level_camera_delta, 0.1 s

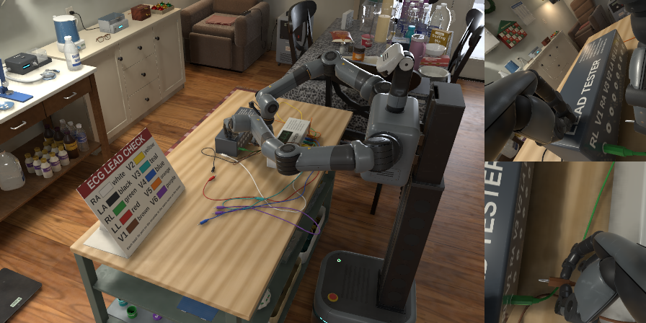R 56 1083 1683, -54 76 -35, 56 64 52, 0, tips 17 34 107, 25 55 108, 6 45 63, -14 43 56. L -44 1030 1694, -9 95 29, 28 30 -91, 0, tips 16 -48 120, 24 -52 125, 6 -52 124, -13 -52 121. Base. Camera 1129, 0 57 82, 100 0 0

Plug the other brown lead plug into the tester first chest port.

R497503501500500500501t502507497i499494496m500500500r500500500 L500511500499500499500t505480490i499517492m500508496r500500500 B500500500
